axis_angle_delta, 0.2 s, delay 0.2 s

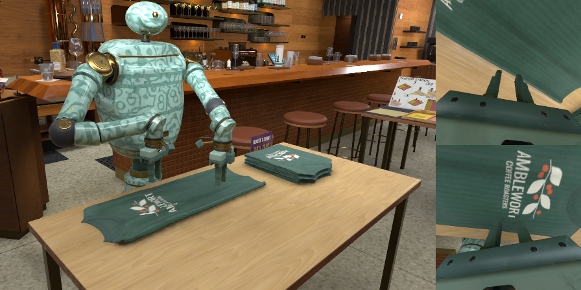R 308 -191 93, -1 0 -100, 24 -97 0, 29. L 501 -43 91, -2 1 -100, -23 97 1, 29. Base. Camera 1234 -978 597, -60 74 -30, 77 63 3

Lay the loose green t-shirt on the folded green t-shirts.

right position: -2.4 5.2 0.0; rotation: -0.02 -0.04 -1.00 11.1
left position: -0.9 -3.8 0.0; rotation: -0.04 -0.05 -1.00 11.2
